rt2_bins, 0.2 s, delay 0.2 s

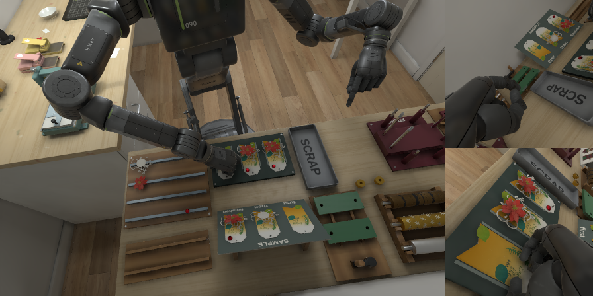R 429 -65 6, -1 -8 -100, 20 98 -8, 13, tips 17 26 106, 17 66 107, 6 43 74, -9 40 66, -21 39 60. L 391 384 162, 23 -16 -96, -80 54 -28, 0, tips 33 -78 94, 29 -110 122, 6 -40 64, -10 -38 59, -22 -38 55. Base. Camera 786 -104 747, -50 6 -86, 28 96 -9

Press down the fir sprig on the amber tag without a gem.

0 119 106 142 130 128 92 171 128 128 128 129 127 127 128 128 128 128 128 128 128 128 128 128 128 128 128 128 128 255 128 128 128 128 128 128 128 128 128 128 128 128 128 128 128 128 128 128
